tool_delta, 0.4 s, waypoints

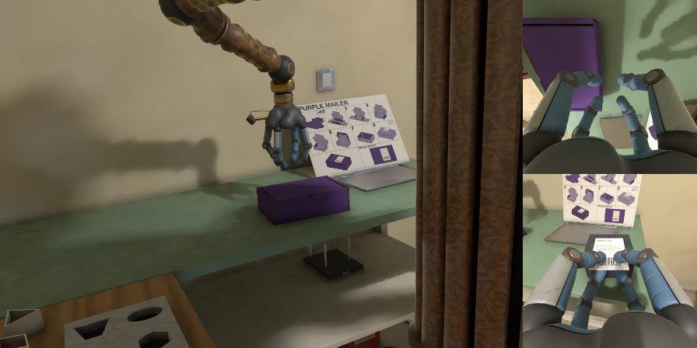R 655 370 1345, -55 21 81, 67 69 28, 27, tips 0 -23 179, 23 0 179, 0 24 179, -24 0 179. L 57 316 1342, 0 100 0, -88 0 47, 48, tips 0 34 179, 33 0 179, 0 -33 179, -33 0 179. Base. Camera 1299, -2 25 97, 100 9 0

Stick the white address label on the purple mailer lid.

R499498500499500501500t500500500i500500500m500500500r500500500 L500500500500500500501t500500500i500500500m500500500r500500500 B500500500
